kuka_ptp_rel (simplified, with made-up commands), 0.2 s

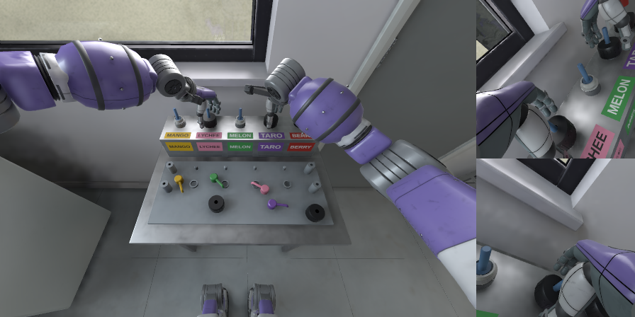R joints 80 24 -54 88 23 -87 60, 622 -117 143, 0 0 -100, 97 -26 0, 72, tips 15 3 125, 21 90 125, 4 90 125, -13 91 121. L joints 116 35 -109 84 74 -37 29, 619 103 143, 0 0 -100, -86 50 0, 73, tips 15 -3 125, 21 -90 125, 4 -91 125, -13 -91 122. Torso joints 436. Base. Head 0 55. Camera 157 0 548, 57 0 -82, 0 -100 0

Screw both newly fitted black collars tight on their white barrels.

R: PTP_REL {A1 -0.17, A2 1.99, A3 0.30, A4 1.18, A5 3.23, A6 3.65, A7 -5.83}
R: GRIP(64.2)
R: SET_thumb({thumb_x -0.2, thumb_y 5.2, thumb_z 0.0})
R: SET_index({index_x 0.0, index_y -5.1, index_z -0.7})
R: SET_middle({middle_x 0.0, middle_y -5.3, middle_z 0.0})
R: SET_ring({ring_x -0.1, ring_y -4.8, ring_z 0.0})
L: PTP_REL {A1 0.39, A2 -0.63, A3 0.03, A4 1.92, A5 -7.70, A6 -3.59, A7 13.34}
L: GRIP(65.9)
L: SET_thumb({thumb_x -0.1, thumb_y -3.9, thumb_z -1.0})
L: SET_index({index_x -0.3, index_y 5.7, index_z -0.1})
L: SET_middle({middle_x 0.2, middle_y 5.8, middle_z 0.0})
L: SET_ring({ring_x 0.0, ring_y 5.2, ring_z 0.0})
